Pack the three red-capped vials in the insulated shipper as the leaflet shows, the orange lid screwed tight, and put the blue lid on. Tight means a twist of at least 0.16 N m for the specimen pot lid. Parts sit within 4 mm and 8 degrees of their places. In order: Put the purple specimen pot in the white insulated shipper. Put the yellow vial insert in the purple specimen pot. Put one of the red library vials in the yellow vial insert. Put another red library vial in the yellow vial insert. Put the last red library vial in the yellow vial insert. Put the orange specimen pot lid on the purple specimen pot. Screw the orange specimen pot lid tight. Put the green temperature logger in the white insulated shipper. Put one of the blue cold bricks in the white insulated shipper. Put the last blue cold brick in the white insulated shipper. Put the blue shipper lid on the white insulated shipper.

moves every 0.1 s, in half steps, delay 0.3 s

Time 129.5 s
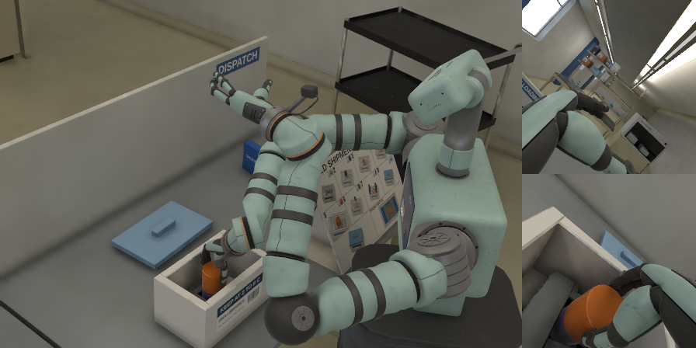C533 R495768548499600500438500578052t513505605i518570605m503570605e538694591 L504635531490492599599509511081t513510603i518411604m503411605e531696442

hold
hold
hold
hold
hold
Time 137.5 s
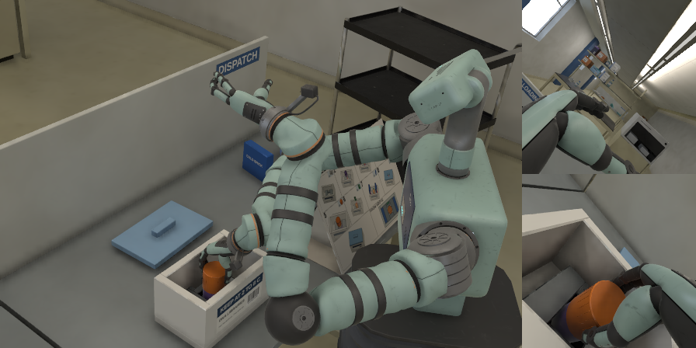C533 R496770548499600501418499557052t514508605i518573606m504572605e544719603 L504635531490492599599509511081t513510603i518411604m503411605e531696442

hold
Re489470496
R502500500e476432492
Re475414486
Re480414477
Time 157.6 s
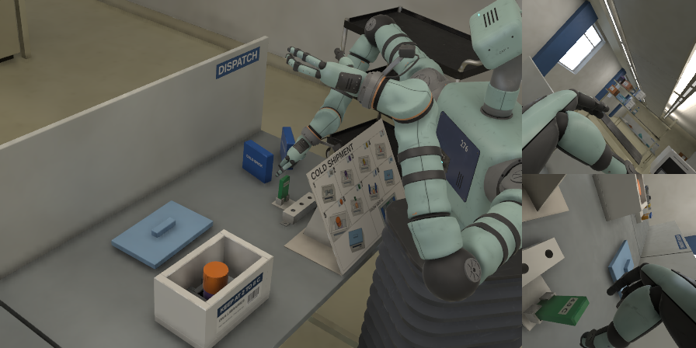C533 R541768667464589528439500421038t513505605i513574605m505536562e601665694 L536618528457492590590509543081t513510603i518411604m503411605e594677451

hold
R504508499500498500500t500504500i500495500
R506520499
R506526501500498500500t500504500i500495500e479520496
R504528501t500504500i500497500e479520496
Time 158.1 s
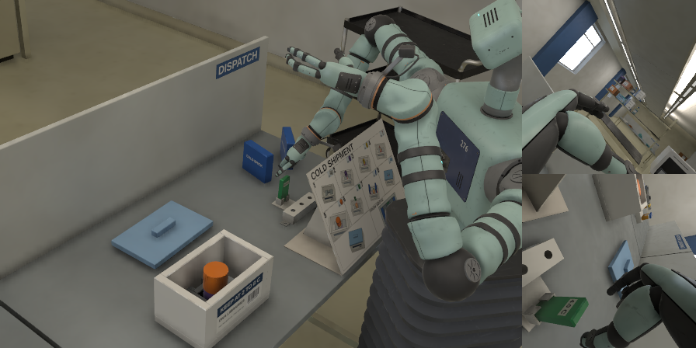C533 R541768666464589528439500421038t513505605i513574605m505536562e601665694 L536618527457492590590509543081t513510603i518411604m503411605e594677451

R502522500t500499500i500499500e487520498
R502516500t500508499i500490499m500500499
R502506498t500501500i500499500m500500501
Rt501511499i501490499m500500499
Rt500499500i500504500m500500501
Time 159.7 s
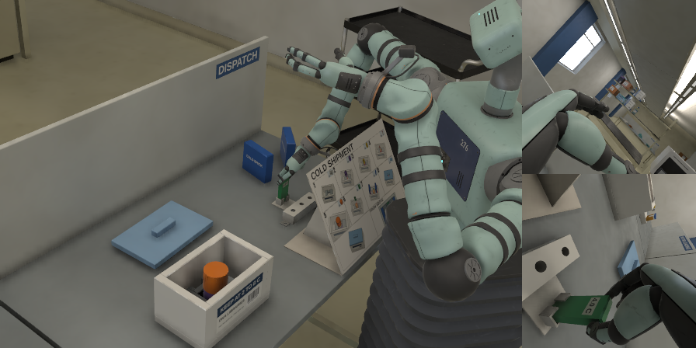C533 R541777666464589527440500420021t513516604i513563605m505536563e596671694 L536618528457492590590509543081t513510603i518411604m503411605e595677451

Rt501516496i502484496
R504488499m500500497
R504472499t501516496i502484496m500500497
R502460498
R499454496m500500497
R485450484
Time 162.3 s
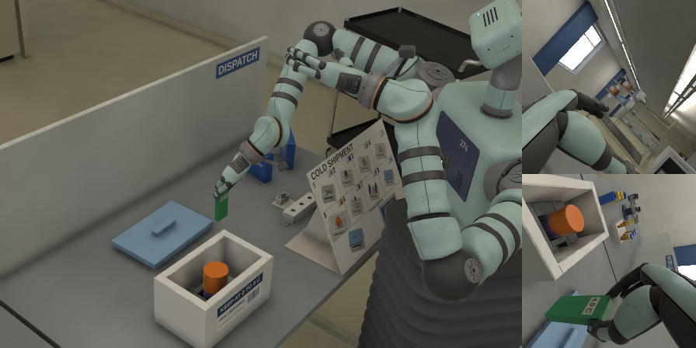C533 R496741591464589528440500420019t513518604i513561605m505537553e553658650 L536618527457492590590509543081t513510603i518411604m503411605e595677451

R482486418
R483492426
R484502434
R489510451e496518440
R495516472e497518460
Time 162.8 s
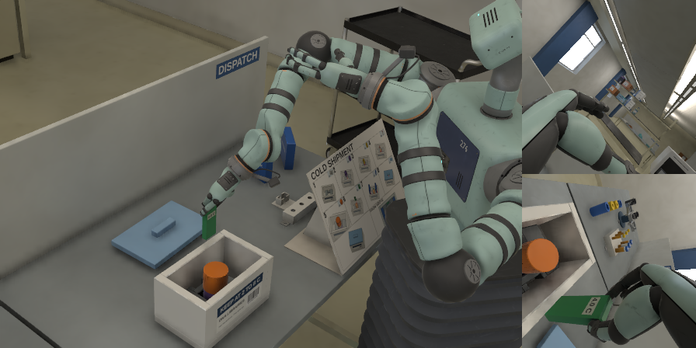C533 R489737565464589528440500420019t513518604i513561605m505537553e548656627 L536618527457492590590509543081t513510603i518411604m503411605e595677451

R498514490e497520484
R502506500
R503500504
hold
hold
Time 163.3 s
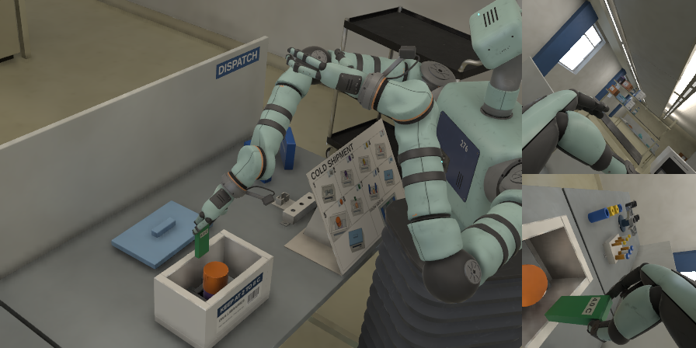C533 R486740553464589528440500420019t513518604i513561605m505537553e547661615 L536618527457492590590509543081t513510603i518411604m503411605e595677451

hold
hold
R503496506
hold
hold
R503500504
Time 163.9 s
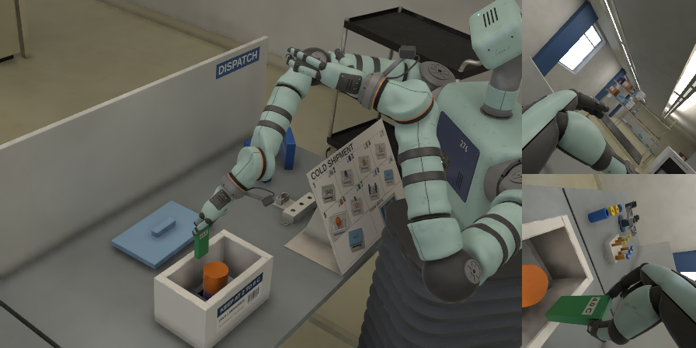C533 R486741554463589527440500420019t513518604i513561605m505537553e547661615 L536618527457492590590509543081t513510603i518411604m503411605e595677451

R501508506496500501500
R502518510492500501500
R502540510
R503560506
R502566502498500502500
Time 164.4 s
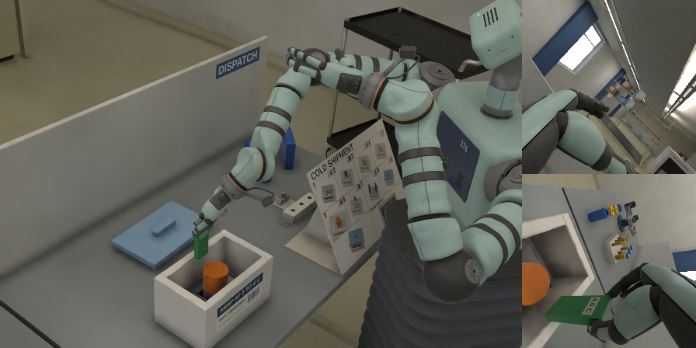C533 R486742555463589526440498420019t513518604i513561605m505537553e547662616 L536618527457492590590509543081t513510603i518411604m503411605e595677451

R502562502
R500552502
R499540504
R501528504e502524486
R501520504500500500500
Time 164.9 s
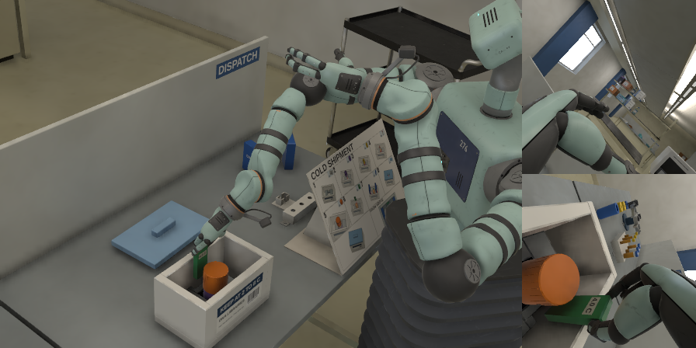C533 R486759555463590524440496420019t513518604i513561605m505537553e546676616 L536618527457492590590509543081t513510603i518411604m503411605e595677451

R503524504
R502530502
R502530502
R502524502
R502512502
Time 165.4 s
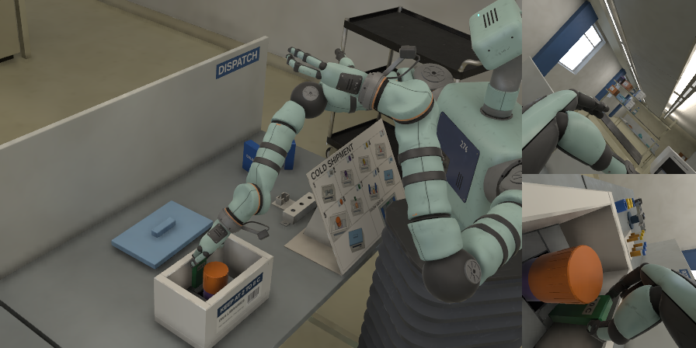C533 R486768556463590524440496420019t513518604i513561605m505537553e547683614 L536618527457492590590509543081t513510603i518411604m503411605e595677451

hold
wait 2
Rt501512498i502488498
R502498502t500504499i500496499
Rt500499500i500501500
R502496502t500499500i500501500
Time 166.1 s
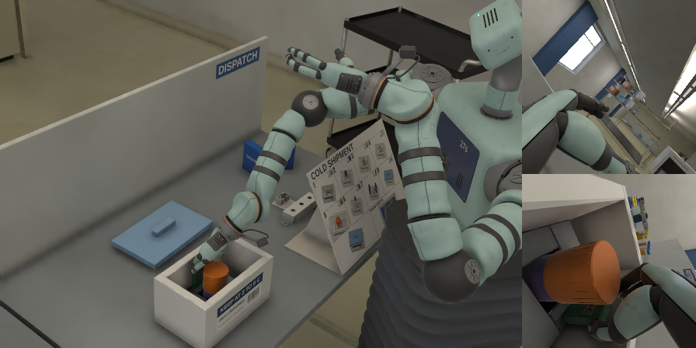C533 R485773556463590524440496420019t513518604i513561605m505537553e548688613 L536618527457492590590509543081t513510603i518411604m503411605e595677451

Rt500498500i500502500
Rt500498500i500502500
Rt500497500i500503500
Rt500497500i500502500
Ri500501500
Rt500499500
R506488501t500496500i500504500m500499503
R513474496m500499506
R512456498t499496500m500499506
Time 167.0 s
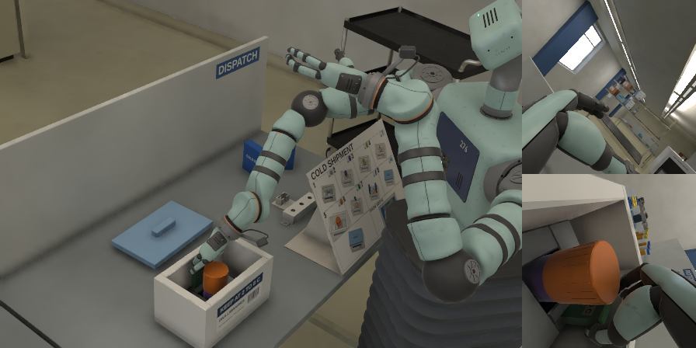C533 R485773556463590524440496420026t513513604i513566605m505537553e548688613 L536618527457492590590509543081t513510603i518411604m503411605e595677451

R505438503m500500505
R492428524m500500504e493440519
R474428549500502498500e497434529
R459444570
R452466586500504498500
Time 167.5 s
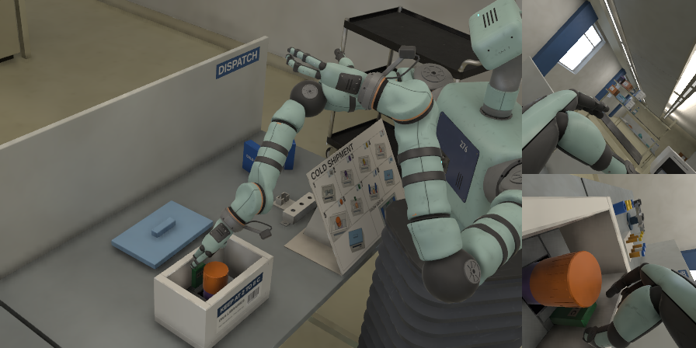C533 R487764555462589524440496420031t513509604i513569605m505536559e546681616 L536618527457492590590509543081t513510603i518411604m503411605e595677451

R447482592500504498500m500500501
R447494592500502498500
R447500590500504498500e499508508
R446500589e503524516
R449500590498502500500e504552536
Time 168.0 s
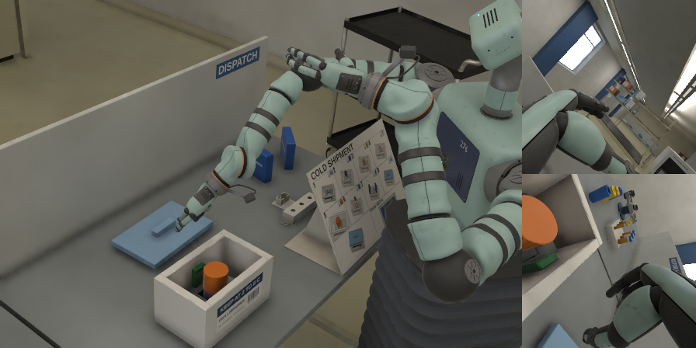C533 R475752574464590525438497422032t512509604i513570605m505536562e546670626 L536618527457492590590509543081t513510603i518411604m503411605e595677451

R453502593498504500500
R467504599500504498500
R486504606500502498500
R504504607500502498500
R522502602500504498500
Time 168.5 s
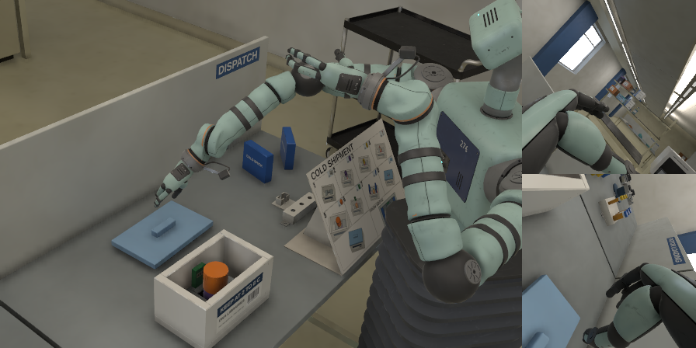C533 R459753599467591524435497424032t512509604i513570605m505536562e547679634 L536618527457492590590509543081t513510603i518411604m503411605e595677451

R537502597500504500500
R549502593500504500500e531482576
R556504590500504498500e537480573
R562504587499504496500e543482570
R567502584497504496500e548482569
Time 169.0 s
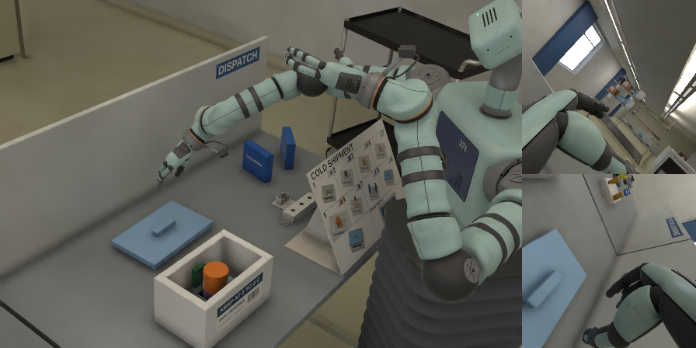C533 R460755628469592525433498426032t512509604i513570605m505536562e553685652 L536618527457492590590509543081t513510603i518411604m503411605e595677451

R571502579497504496500
R572502577499504496500
R574502576500504498500
R574502574500504498500
R574502572499504496500
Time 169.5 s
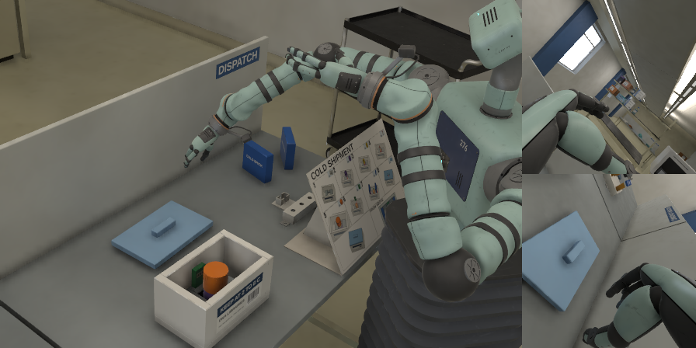C533 R476757653472593525430498429032t512509604i513570605m505536562e565679673 L536618527457492590590509543081t513510603i518411604m503411605e595677451

R572504573497504496500
R569504571498504498500
R567504568500504498500
R564506564
R562506562500502498500
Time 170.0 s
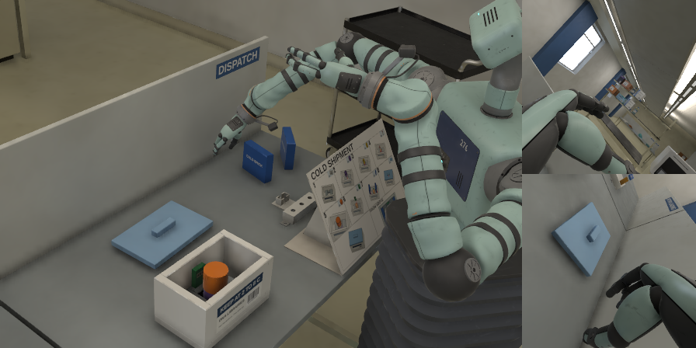C533 R496758675475594525427499432032t512509604i513570605m505536562e583676687 L536618528457492590590509543081t513510603i518411604m503411605e595677451

R559508561498504498500
R556510555498504498500e545514514 Le500498500
R551514550500502498500e543522513 Le500498500
R542516541e534522508
R529514527500502500500e523526506
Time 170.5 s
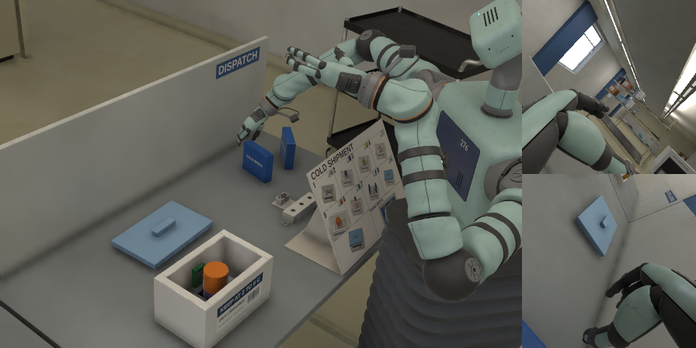C533 R513761694478594525425499434032t512509604i513570605m505536562e597677694 L536618528457492590590509543081t513510603i518411604m503411605e595677451

R517510513e517522503
R507504503
hold
hold
hold
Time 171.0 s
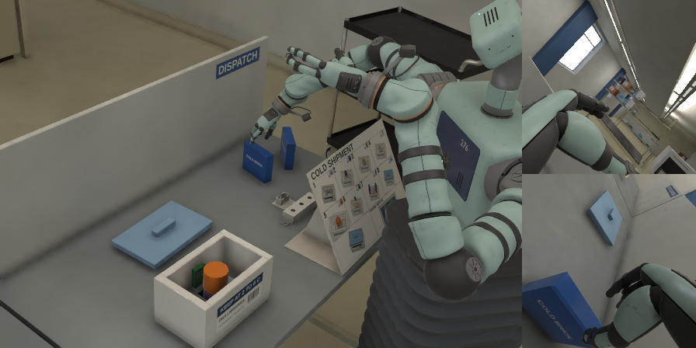C533 R522765704479595525424500435032t512509604i513570605m505536562e606682697 L536618528457492590590509543081t513510603i518411604m503411605e595677451

hold
hold
R503496495
hold
R504496497
hold
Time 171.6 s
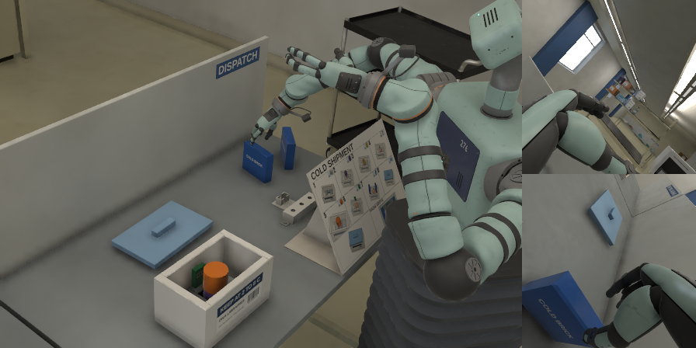C533 R522766704479595525424500436032t512509604i513570605m505536562e606683697 L536618528457492590590509543081t513510603i518411604m503411605e595677451

hold
R500506498t500505500i500495500
R498518498
R498524498t500505500i500495500
R500526498t500503500i500497500e501542496
R502522500t501508499i501492499m500500498e503538495
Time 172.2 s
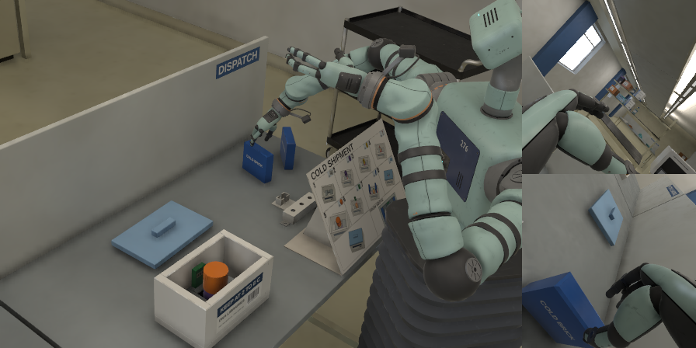C533 R522767704479595525424500436029t512511604i513567605m505536562e606683697 L536618527457492590590509543081t513510603i518411604m503411605e595677451

R504516499t500501500i500498500m500501500e501524496
Ri500501500e500512498
R502498498m500500501
R502496498
hold
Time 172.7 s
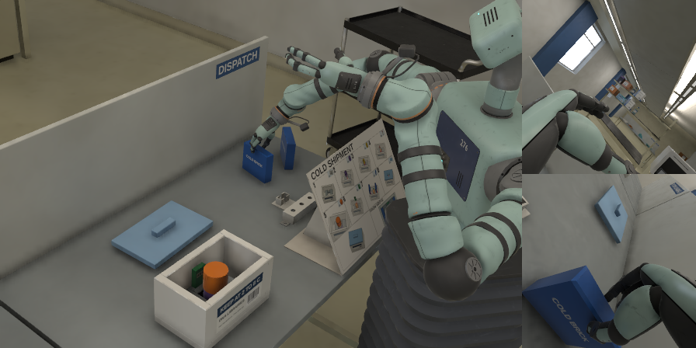C533 R521774704479595525424500436020t513516604i513561605m505537562e606692696 L536618528457492590590509543081t513510603i518411604m503411605e595677451

Rt500503500i500498500
Rt500505500i500496500
Rt500505500i500496500
Rt500499500i500496500
Ri500496500
Ri500496500
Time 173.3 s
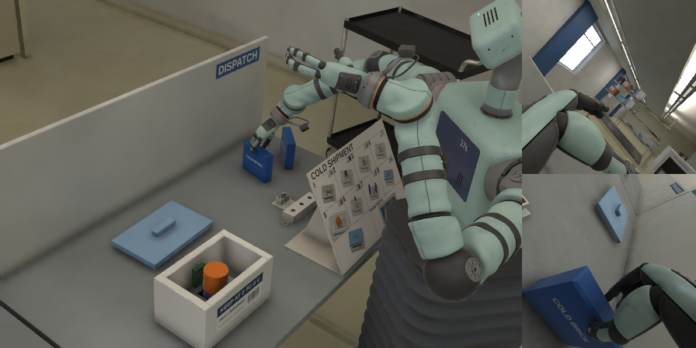C533 R521774704479595525424500436019t513517604i513561605m505536562e606692696 L536618528457492590590509543081t513510603i518411604m503411605e595677451

Ri500496500
Ri500496500
Ri500496500
Rt500502500i500499500
Rt501513498i501490497m500500499
Rt502524494i503480492m500500497
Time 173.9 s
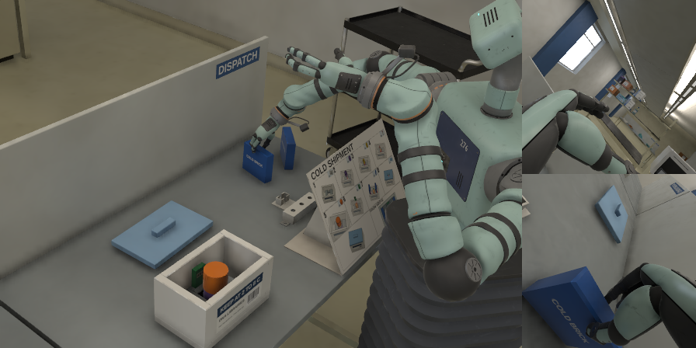C533 R521774704479595525424500436018t513515604i513555605m505536562e606692696 L536618528457492590590509543081t513510603i518411604m503411605e595677451

R504494497t503530490i505473487
R501480496m500500497
R496466489t502529490i505472487m500500497
R486456464500498500500t502529490
R473448438500496500500m500500497
R466452423500496500500
R463460413500496500500
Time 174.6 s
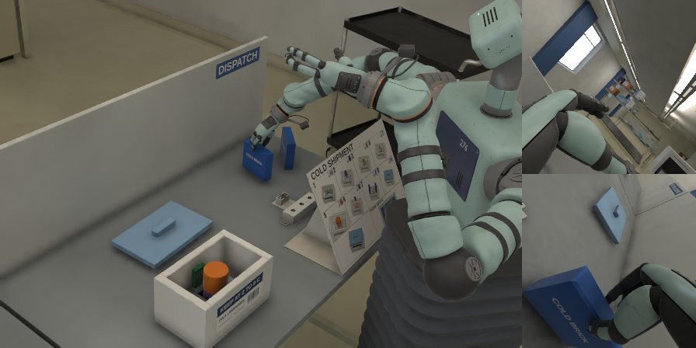C533 R521771703479595525424500436014t513518604i513554605m505536558e606689696 L536618528457492590590509543081t513510603i518411604m503411605e595677451

R460466412500496500500i504473487m500500498
R460466412500496500500
R466468409500496500500
R471468406500496500500t504530489m500501498
R479466402498496500500
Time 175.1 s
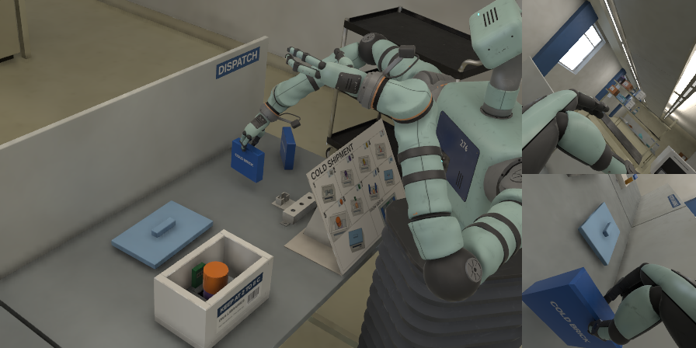C533 R511761682478594525426500433014t512518604i514553605m505537555e597678694 L536618527457492590590509543081t513510603i518411604m503411605e595677451

R483464401498496500500
R489466400500496500500
R493466402500496500500
R497468403498496500500
R499468401498496500500
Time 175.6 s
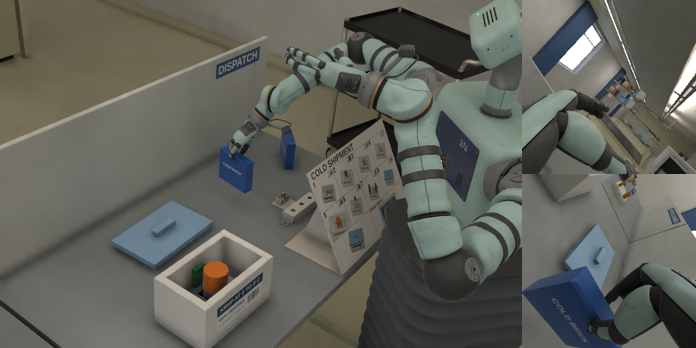C533 R503753656478595523429500430015t513518604i513553605m505538553e588678690 L536618528457492590590509543081t513510603i518411604m503411605e595677451

R501468400500496500500
R505468402500494500500
R507468401
R509468401498496500500
R511468403500494500500
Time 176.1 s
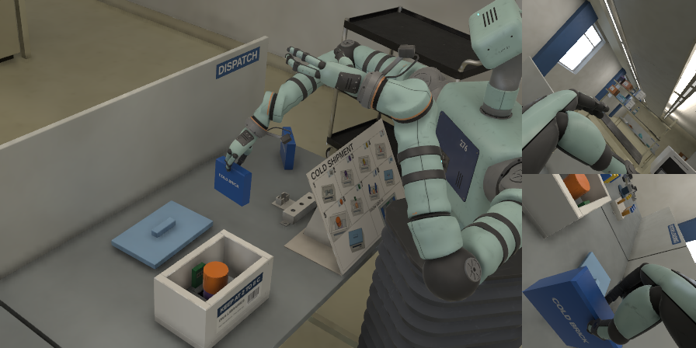C533 R502746629477595523431501427015t513518604i513553605m505538553e579683684 L536618528457492590590509543081t513510603i518411604m503411605e595677451

R510468405e451508452
R510470405500496500500e453506449
R511472409498496500500e454506443
R511476411498496500500
R510480415500496502500t501529490
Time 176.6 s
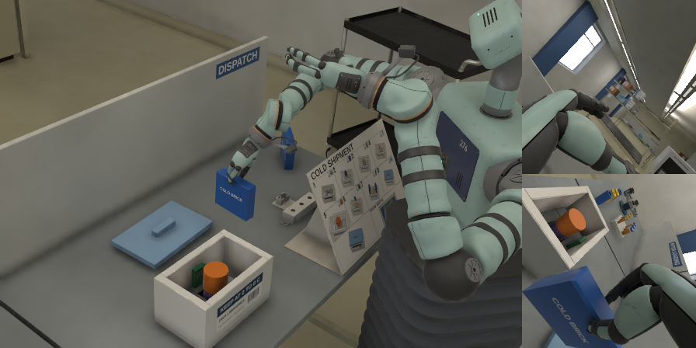C533 R504738602476595522435501424015t514518604i513553605m505538553e567687673 L536618527457492590590509543081t513510603i518411604m503411605e595677451

R510482419500496502500
R509488423500496500500
R508496432
R508502442498498500500
R507508460
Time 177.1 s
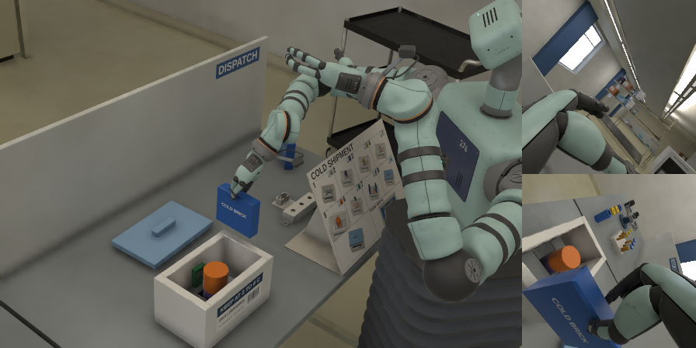C533 R507733577475595521437500422015t513518604i513553605m505538553e556689657 L536618527457492590590509543081t513510603i518411604m503411605e595677451

R505514481500498500500
R505508493
hold
hold
R502496502
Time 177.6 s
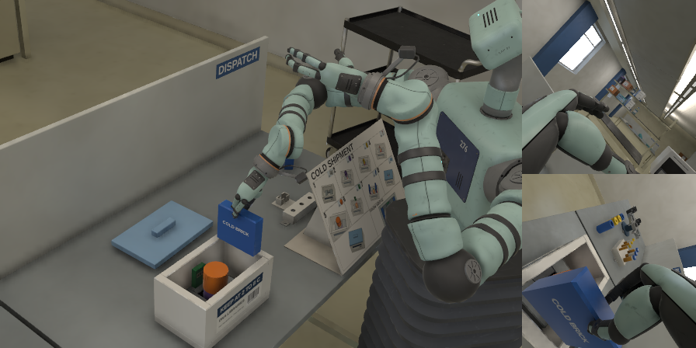C533 R508736564475595520439501421015t513518604i513553605m505538553e552692645 L536618527457492590590509543081t513510603i518411604m503411605e595677451

hold
R502506502
R503518504500502500500
R502526502502502498500
R502532498504500497500
